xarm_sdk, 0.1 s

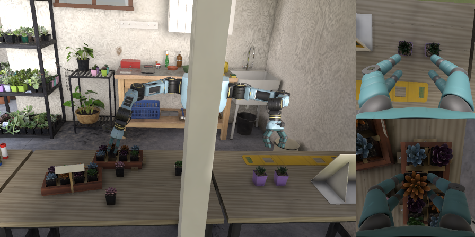R 597 -470 112, 7 -29 -95, -97 -23 0, 42, tips 19 -29 131, 19 29 131, -19 29 131, -19 -29 131. L 533 417 212, 36 9 -93, 26 -97 1, 57, tips 19 37 131, 19 -37 131, -19 -37 131, -19 37 131. Base. Camera 1893 61 886, -91 -12 -39, -15 99 5
right.set_servo_cartesian([597.3, -470.4, 111.8, 179.8, -17.5, -76.7])
right.set_gripper_position(318)
right.move_thumb(18.6, -28.7, 130.6)
right.move_index(18.6, 29.2, 131.0)
right.move_middle(-18.6, 28.8, 130.9)
right.move_ring(-18.6, -28.6, 130.9)
left.set_servo_cartesian([532.9, 417.2, 211.9, 179.5, -22.0, 15.2])
left.set_gripper_position(436)
left.move_thumb(18.6, 36.9, 130.7)
left.move_index(18.6, -36.6, 130.9)
left.move_middle(-18.6, -37.1, 131.2)
left.move_ring(-18.6, 36.6, 130.9)
base.move(0.0, 0.0, 0.0)

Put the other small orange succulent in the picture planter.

right.set_servo_cartesian([599.0, -471.9, 83.1, 180.1, -17.8, -76.8])
right.set_gripper_position(204)
right.move_thumb(18.5, -19.0, 128.0)
right.move_index(18.6, 14.0, 127.1)
right.move_middle(-18.6, 14.7, 127.2)
right.move_ring(-18.6, -14.8, 127.3)
left.set_servo_cartesian([533.0, 417.1, 211.9, 179.5, -22.0, 15.2])
left.set_gripper_position(445)
left.move_thumb(18.6, 37.8, 130.7)
left.move_index(18.6, -36.9, 130.9)
left.move_middle(-18.6, -37.7, 131.2)
left.move_ring(-18.6, 36.7, 130.9)
base.move(0.0, -0.1, 0.0)
